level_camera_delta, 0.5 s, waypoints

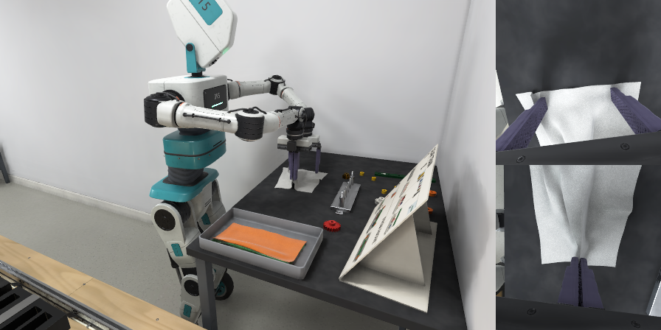R 176 483 1144, 0 100 0, 89 0 -46, 2. L 250 523 1327, 0 100 0, 92 0 -38, 112. Base. Camera 538, -1 35 94, 100 3 0

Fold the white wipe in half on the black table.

R500500500500500500499 L489488504500503500450 B500500500
